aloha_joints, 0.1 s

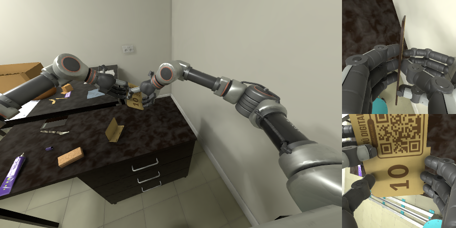R joints 84 23 -75 79 -90 55 -46, 656 58 1022, 31 66 -68, 27 -75 -60, 65, tips 0 -44 145, 23 44 147, 0 39 147, -23 44 147. L joints 87 40 -77 77 -70 58 -69, 688 102 1053, 30 -68 -67, -29 -73 62, 0, tips 0 9 144, 23 -6 146, 0 -6 146, -23 -6 145. Torso joints 623. Base. Camera 133 -16 1362, 74 -14 -66, -18 -98 0
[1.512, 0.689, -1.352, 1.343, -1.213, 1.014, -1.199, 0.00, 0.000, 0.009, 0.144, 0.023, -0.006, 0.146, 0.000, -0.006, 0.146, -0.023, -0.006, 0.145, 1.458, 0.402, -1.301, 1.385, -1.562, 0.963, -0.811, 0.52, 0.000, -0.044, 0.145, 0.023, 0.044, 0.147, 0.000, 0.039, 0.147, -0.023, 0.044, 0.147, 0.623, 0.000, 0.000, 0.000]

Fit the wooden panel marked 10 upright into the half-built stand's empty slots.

[1.512, 0.691, -1.351, 1.343, -1.212, 1.015, -1.201, 0.00, 0.000, -0.017, 0.127, 0.023, 0.008, 0.139, 0.000, 0.008, 0.139, -0.023, 0.008, 0.139, 1.457, 0.404, -1.301, 1.387, -1.563, 0.962, -0.809, 0.79, 0.000, -0.061, 0.145, 0.023, 0.059, 0.147, 0.000, 0.058, 0.147, -0.023, 0.059, 0.147, 0.623, 0.000, 0.000, 0.000]
